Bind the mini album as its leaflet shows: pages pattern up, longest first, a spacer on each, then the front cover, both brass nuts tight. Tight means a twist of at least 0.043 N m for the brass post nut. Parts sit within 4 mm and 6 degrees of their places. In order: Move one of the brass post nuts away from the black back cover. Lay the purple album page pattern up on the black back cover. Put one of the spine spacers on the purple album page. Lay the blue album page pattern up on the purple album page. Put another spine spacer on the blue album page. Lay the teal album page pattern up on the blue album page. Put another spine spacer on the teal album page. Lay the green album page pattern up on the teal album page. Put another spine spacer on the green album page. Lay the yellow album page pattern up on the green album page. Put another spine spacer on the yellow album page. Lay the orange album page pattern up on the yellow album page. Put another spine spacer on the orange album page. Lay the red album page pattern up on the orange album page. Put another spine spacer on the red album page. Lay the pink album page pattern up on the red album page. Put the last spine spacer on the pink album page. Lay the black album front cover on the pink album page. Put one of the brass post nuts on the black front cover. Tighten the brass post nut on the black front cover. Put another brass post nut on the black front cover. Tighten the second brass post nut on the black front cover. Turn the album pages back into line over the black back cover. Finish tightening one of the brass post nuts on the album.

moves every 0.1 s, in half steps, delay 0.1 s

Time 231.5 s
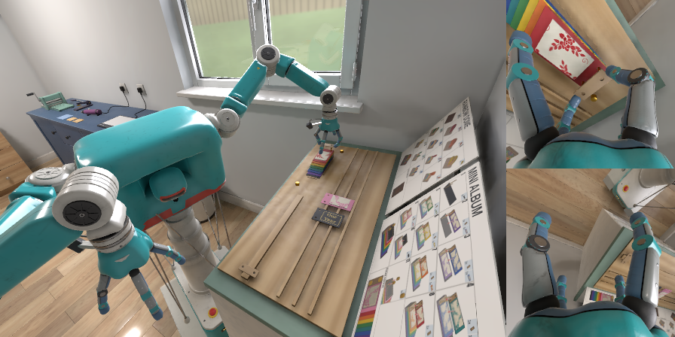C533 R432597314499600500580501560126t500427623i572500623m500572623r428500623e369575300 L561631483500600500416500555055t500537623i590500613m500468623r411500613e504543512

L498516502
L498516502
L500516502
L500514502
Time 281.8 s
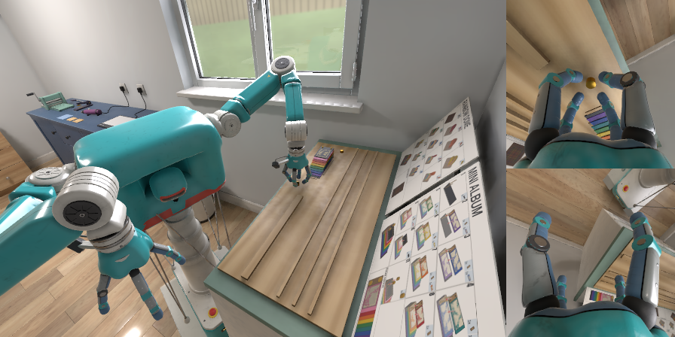C533 R432597314499600500580501560126t500427623i572500623m500572623r428500623e369575300 L520642438500600500407501536034t500524623i524500623m500476623r477500623e519554502

L500508502t500498500i499500500m500502500r501500500
Lt500497499i495500498m500505498r505500498
Lt500494498i490500496m500510496r510500496
Lt500499500i498500500m500502500r501500500
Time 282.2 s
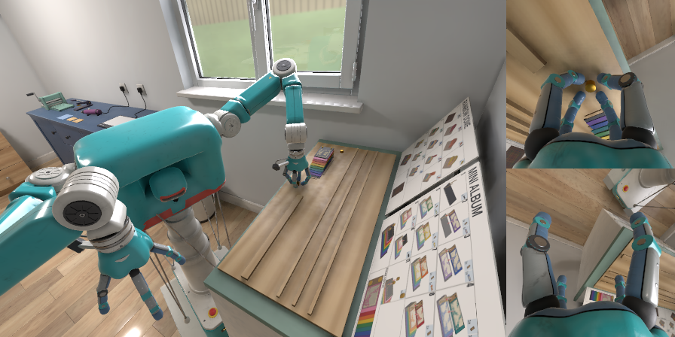C533 R432597314499600500580501560126t500427623i572500623m500572623r428500623e369575300 L520644438501600500407501536027t500521622i520500622m500481622r481500622e520556502

Lt500500501i501500502m500499502r498500502
Lt500499502i501500503m500500503r499500503
Li498500501
Lt500496500i496500500m500504500r504500500
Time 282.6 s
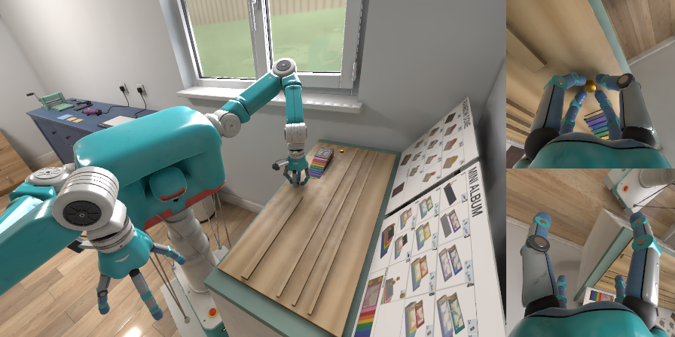C533 R432597314499600500580501560126t500427623i572500623m500572623r428500623e369575300 L520644438501600500407501537023t500519623i518500623m500483623r482500623e520556502

Lt500495500i496500500m500504500r505500500
Lt500497499i495500498m500506498r505500498
Lt500488494i482500490m500519490r518500490
Lt500486492i479500487m500522487r521500487
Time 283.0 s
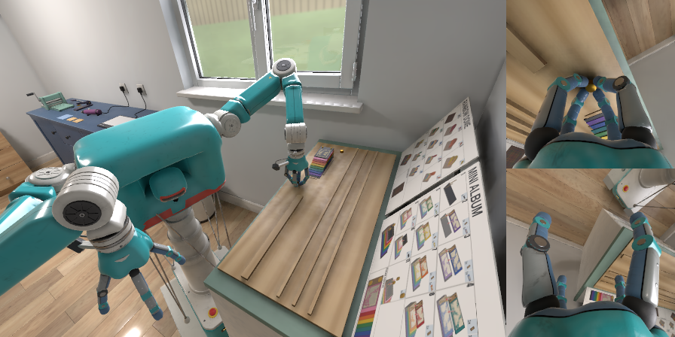C533 R432597314499600500580501560126t500427623i572500623m500572623r428500623e369575300 L521644438501600500407501537014t500514623i513500622m500487623r487500622e520556502

Li481500489m500519488r519500489
Li480500488m500519487r519500488
Lt500487493m500519488
Li481500488r519500489
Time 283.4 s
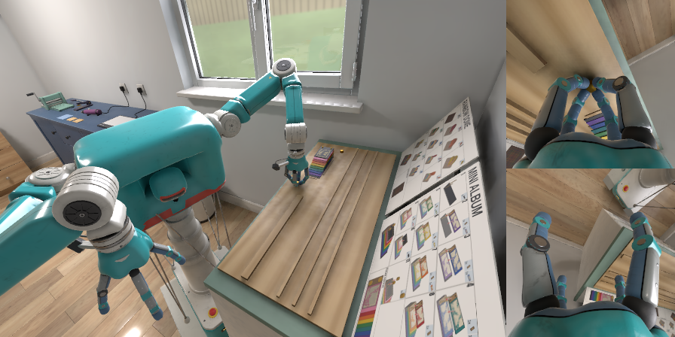C533 R432597314499600500580501560126t500427623i572500623m500572623r428500623e369575300 L521644438501600500407501537010t500513622i512500622m500489622r488500622e520556502

hold
hold
L498490500500490500500
L500480502500476500500
L506468513500456500500t500488493i482500489m500518489r518500489
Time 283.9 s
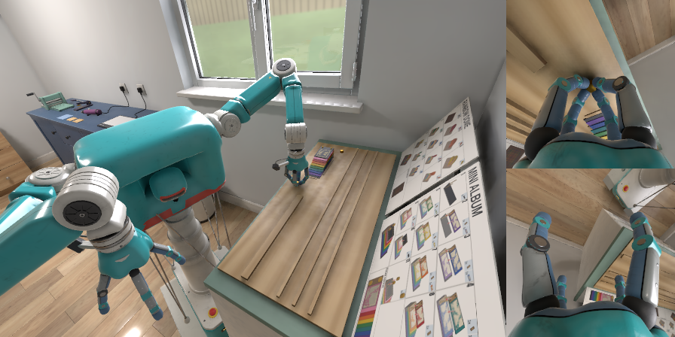C533 R432597314499600500580501560126t500427623i572500623m500572623r428500623e369575300 L520643438500600500406501534010t500513622i512500622m500489622r488500622e520555502

L516464529500436500500e454410485
L527466547500418500500
L537470562500406500500
L542472569500400500500
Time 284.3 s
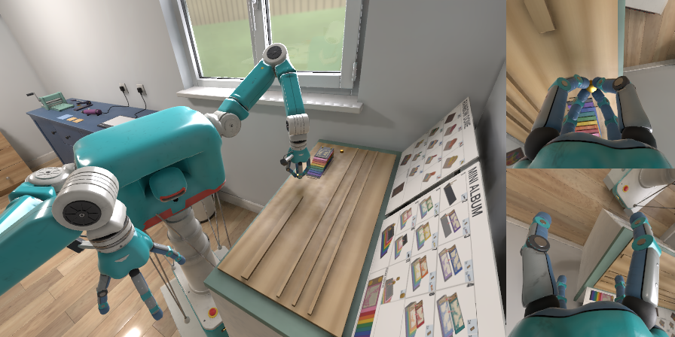C533 R432597314499600500580501560126t500427623i572500623m500572623r428500623e369574300 L524637444500600500401500490010t500513622i512500622m500489622r488500622e511539500

L544472571500400500500e451458505
L544472571500400498500e460482522
L542472571500400498500e466490525
L540476571500402500500e472496522
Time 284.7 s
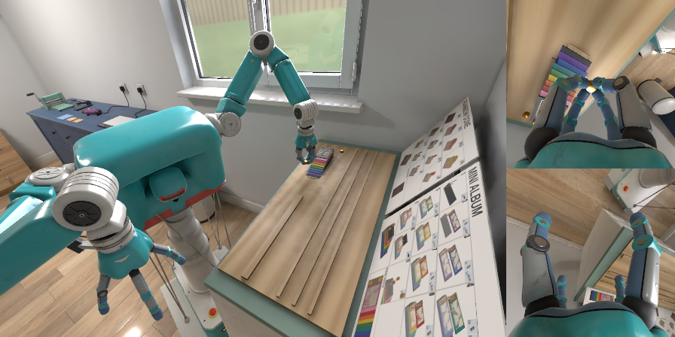C533 R432597314499600500580501560126t500427623i572500623m500572623r428500623e369575300 L533632458500600500434500425010t500513622i512500622m500489622r488500622e500530501

L540480571502402500500e480494511
L542488571502402500500
L542494571502402498500
L539498565500410498500
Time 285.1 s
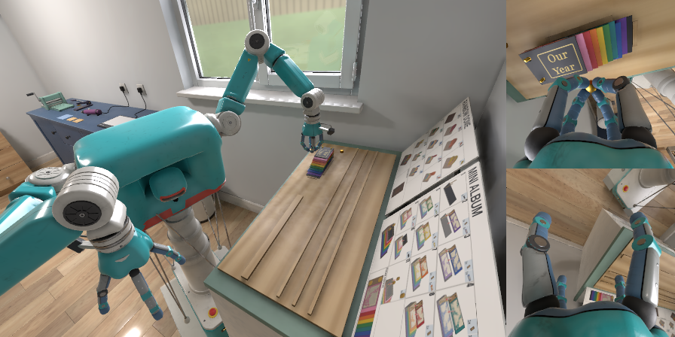C533 R432597314499600500580501560126t500427623i572500623m500572623r428500623e369575300 L542628473499600500503500400010t500513622i512500622m500489622r488500622e495528504

L532498557500424498500
L522500540500448500500
L512498524500468500500
L504498511502484500500
